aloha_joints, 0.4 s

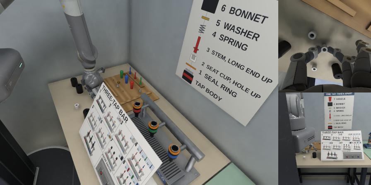R joints -28 49 -1 123 -22 9 94, 436 175 38, 3 -4 -100, 64 -77 5, 16, tips 0 -22 176, 30 104 172, 0 18 178, -30 106 171. Torso joints 886. Camera 473 -584 703, 22 73 -65, 97 -24 6
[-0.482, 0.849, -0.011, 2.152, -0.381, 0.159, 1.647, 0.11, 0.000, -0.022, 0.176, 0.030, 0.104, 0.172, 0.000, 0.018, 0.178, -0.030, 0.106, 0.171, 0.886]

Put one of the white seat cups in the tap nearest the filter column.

[-0.355, 0.668, 0.062, 2.182, -0.407, 0.340, 1.501, 0.01, 0.000, -0.014, 0.174, 0.030, 0.095, 0.176, 0.000, 0.008, 0.174, -0.030, 0.098, 0.176, 0.886]
